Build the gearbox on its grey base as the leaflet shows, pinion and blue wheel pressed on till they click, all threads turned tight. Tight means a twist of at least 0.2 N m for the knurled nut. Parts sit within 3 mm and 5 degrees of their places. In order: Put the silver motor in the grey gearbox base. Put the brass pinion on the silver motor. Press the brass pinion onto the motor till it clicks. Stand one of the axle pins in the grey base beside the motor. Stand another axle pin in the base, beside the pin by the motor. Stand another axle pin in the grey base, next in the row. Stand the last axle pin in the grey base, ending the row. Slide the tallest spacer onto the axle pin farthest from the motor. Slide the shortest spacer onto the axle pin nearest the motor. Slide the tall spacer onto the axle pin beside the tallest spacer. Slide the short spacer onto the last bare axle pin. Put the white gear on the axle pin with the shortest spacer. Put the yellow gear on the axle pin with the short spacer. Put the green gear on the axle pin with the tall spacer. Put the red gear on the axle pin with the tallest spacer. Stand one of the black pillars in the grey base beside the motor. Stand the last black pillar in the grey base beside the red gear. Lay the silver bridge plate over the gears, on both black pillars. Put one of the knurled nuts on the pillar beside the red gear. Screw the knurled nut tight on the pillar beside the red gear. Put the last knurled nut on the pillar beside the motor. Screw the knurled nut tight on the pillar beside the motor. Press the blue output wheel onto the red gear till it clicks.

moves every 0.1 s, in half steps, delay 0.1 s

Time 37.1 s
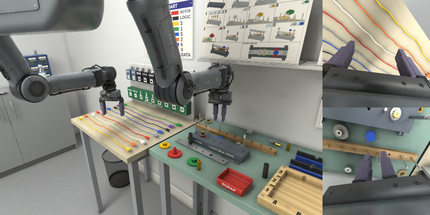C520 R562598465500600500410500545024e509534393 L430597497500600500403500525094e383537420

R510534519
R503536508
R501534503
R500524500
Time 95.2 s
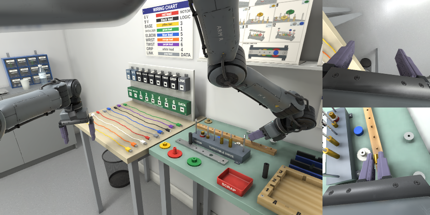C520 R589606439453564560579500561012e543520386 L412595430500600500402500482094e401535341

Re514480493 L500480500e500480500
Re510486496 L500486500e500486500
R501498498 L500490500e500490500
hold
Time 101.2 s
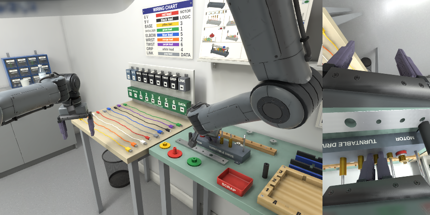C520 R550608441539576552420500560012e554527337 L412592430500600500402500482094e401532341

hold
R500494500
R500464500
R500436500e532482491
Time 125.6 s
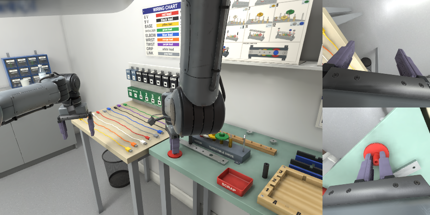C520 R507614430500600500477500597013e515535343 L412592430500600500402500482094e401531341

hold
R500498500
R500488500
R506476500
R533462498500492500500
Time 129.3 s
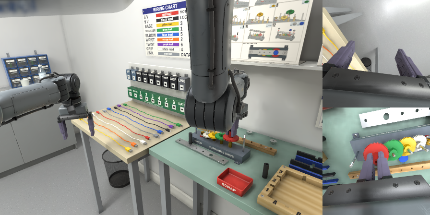C520 R563596428500600500432500573013e523535347 L412592430500600500402500482094e401531341

hold
R500496500
R500478500
R494462504500498500512
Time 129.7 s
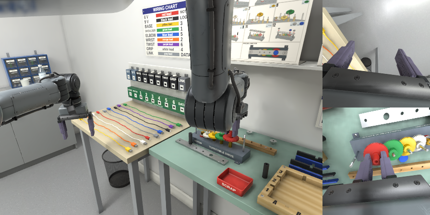C520 R563596428500600500432500573022e523535347 L412592430500600500402500482094e401531341

R462466519500490500500
R425480537500480500500
R409500544500476500500
R409516544499476502500
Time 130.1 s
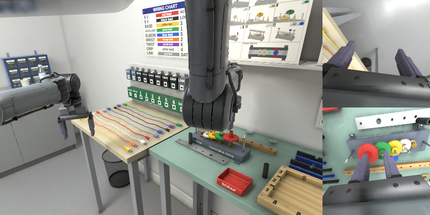C520 R555589433500600500426500567034e522534348 L412592430500600500402500482094e401531341

R409524544499476502500
R411524546500476500500
R419528541500478500500
R431530533500482500500
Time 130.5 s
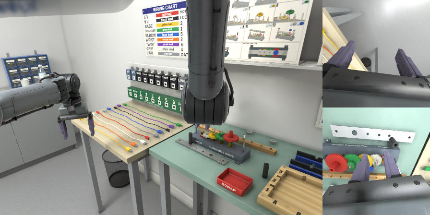C520 R535594442500600499415500552034e521534354 L412592430500600500402500482094e401531341

R460520519
R489506506502498501500
R500500500
hold
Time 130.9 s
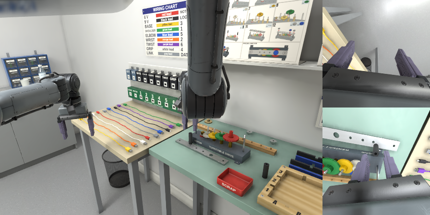C520 R526598447500600500411501545034e521533358 L411592431500600500402500482094e401531341

R500502500
R501514498
R501528496
R501542496
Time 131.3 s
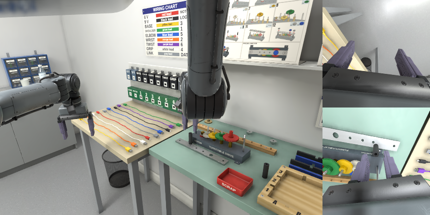C520 R526599447500600500411500545034e521533358 L412592431500600500402500482094e401531341

R501546498
R500532500
R499514502
hold
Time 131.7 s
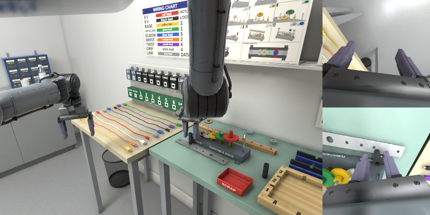C520 R526608447500600500411500545034e522533359 L412592430500600500402500482094e401531341

hold
R498500499500498500466
hold
hold
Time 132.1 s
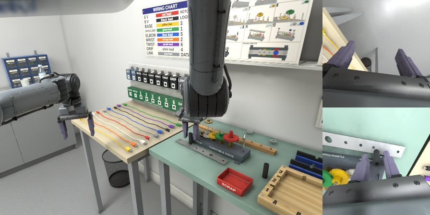C520 R526608447500600500411500545034e522533359 L412592430500600500402500482094e401531341

hold
hold
hold
R500498500
R500490500
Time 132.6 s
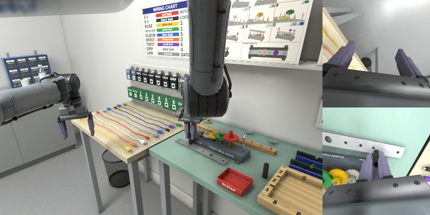C520 R526608447500600500410500545014e522533359 L412592430500600500402500482094e401531341

R502478501
R505460509
R509444516
R513432522
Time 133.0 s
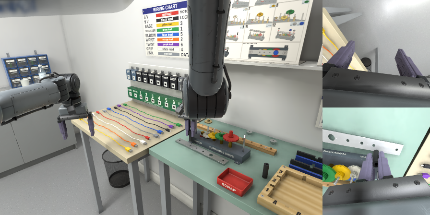C520 R526603447500600500410500544014e522533358 L412592430500600500402500482094e401531341

R516428526
R517428528
R519434529
R521452534
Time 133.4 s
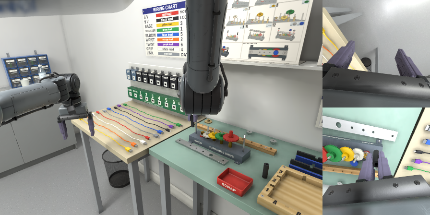C520 R529588453500600500410500545014e521532363 L412592430500600500402500482094e401531341

R523472539
R516488526
R505496509
hold
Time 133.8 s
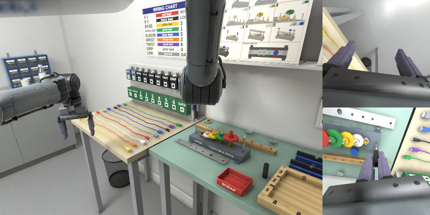C520 R533580460500600500410500545014e522529370 L412592431500600500402500482094e401531341

hold
R502510501
R503518499
R501516498
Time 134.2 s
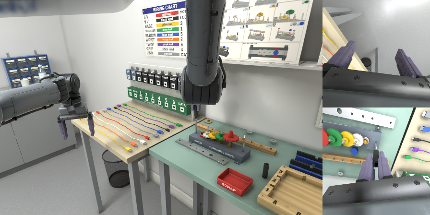C520 R534581460500600500410500545014e522529370 L412592431500600500402500482094e401531341

R500512500
R500510500
R500508500
R498506499
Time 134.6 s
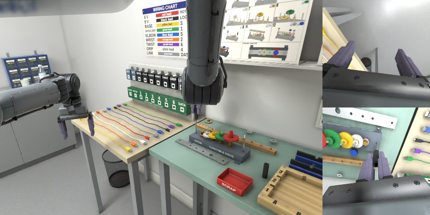C520 R534584460500600500410500545014e523529370 L412592431500600500402500482094e401531341

hold
R500500500
hold
R500502500
R500520500
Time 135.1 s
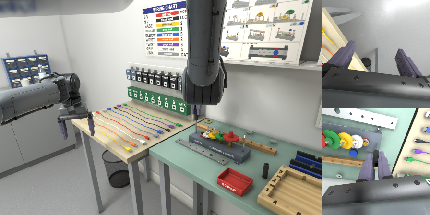C520 R534585459500600500410500545014e523529370 L412592430500600500402500482094e401531341

R500542500
R501550498
R500550500
R500550500
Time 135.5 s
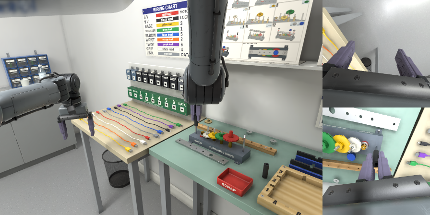C520 R534594459500600500410500545014e524529370 L412592430500600500402500482094e401531341

R500546500
R500530500
R500514500500500500510
R500506500
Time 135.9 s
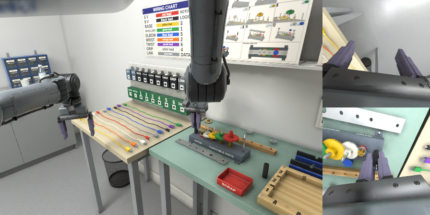C520 R534602459500600500411500545014e525528372 L412592430500600500402500482094e401531341

hold
hold
R500494500
R500470500
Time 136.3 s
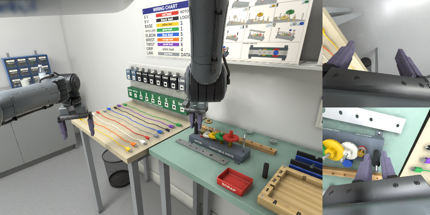C520 R534603459500600500411500545024e525528372 L412592430500600500402500482094e401531341

R500446500499500502510
R503436497499502502500
R510442487500506500500
R530464458500514500500
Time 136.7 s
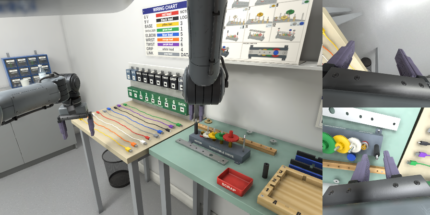C520 R535590458500600500411499547034e523529369 L412592431500600500402500482094e401531341

R549486431498524499500
R559500418498530499500
R559502418500530500500
R559504418500530500500
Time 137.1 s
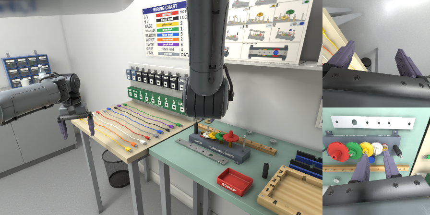C520 R545588444500600500421500561034e523533358 L412592430500600500402500482094e401531341

R560504419498530499500
R560502419498530499500
R558502420500530500500
R558508420500530500500
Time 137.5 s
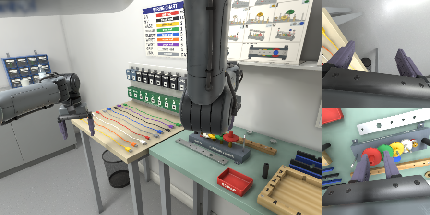C520 R558588426499600500437500578034e520535345 L412592430500600500402500482094e401531341

R558514420498530499500
R556520423498528499500
R553524426500526500500
R552524428501526498500
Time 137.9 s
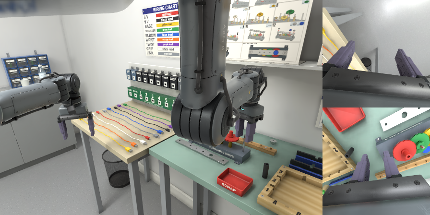C520 R570592408499600500456500590034e517535336 L412592430500600500402500482094e401531341

R551526430499526497500
R547530435498524499500
R540532447500520500500
R523522470500512500500
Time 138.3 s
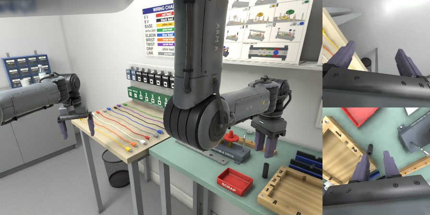C520 R581598393499600500474500596034e513535334 L412592430500600500402500482094e401531341

R506508490
hold
hold
R498512499
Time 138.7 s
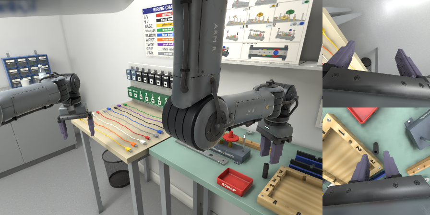C520 R583600391499600500477500597034e513535334 L412592430500600500402500482094e401531341

R498528499
R498542499
R499546502
R499532502
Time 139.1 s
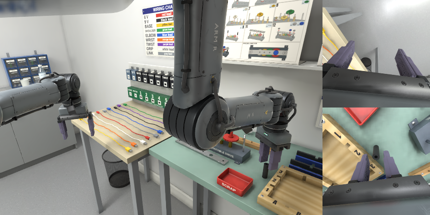C520 R582608391499600500477500597034e514535335 L412592430500600500402500482094e401531341

R500514500
hold
hold
R500500500500500500466
hold
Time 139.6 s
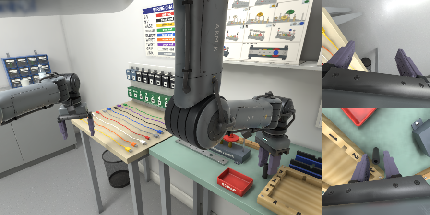C520 R582610391500600500477500597034e514535335 L412592430500600500402500482094e401531341

hold
hold
hold
hold
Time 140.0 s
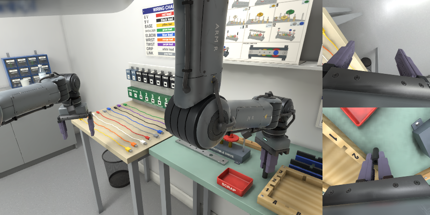C520 R582610391500600500477500597014e514535335 L412592430500600500402500482094e401531341

R500498500
R500490500
R498476506500502500500
R492448527500510500500
R484426552500518500500
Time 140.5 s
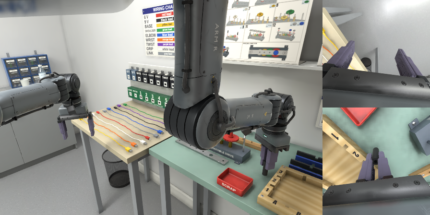C520 R582606392500600500479500598014e514535335 L412592430500600500402500482094e401531341

R482418566500524500500
R479418569500526500500
R478420571500526500500
R478428571499526502500
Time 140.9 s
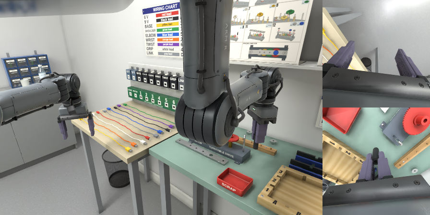C520 R577586408501600500499500600014e521535337 L412592430500600500402500482094e401531341

R483456560499522502500
R487486544500516500500
R491502522
hold
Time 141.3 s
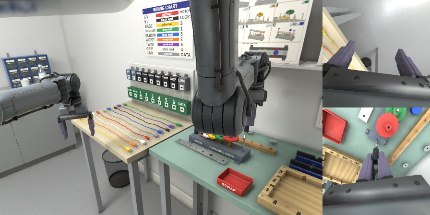C520 R574580418500600500511500599014e526535342 L412592431500600500402500482094e401531341

hold
hold
R500508500
R499518502
R499516502
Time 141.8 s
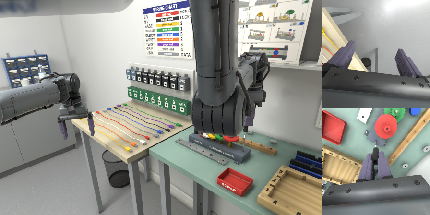C520 R574581418500600500511500599014e526535342 L412592430500600500402500482094e401531341

R500510500
R501508498
R500510500
hold
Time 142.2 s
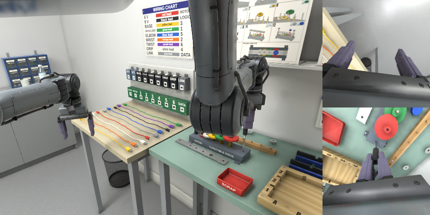C520 R574584418500600500511500599014e525535343 L412592430500600500402500482094e401531341

R500502500
hold
hold
R500522500
R500542500
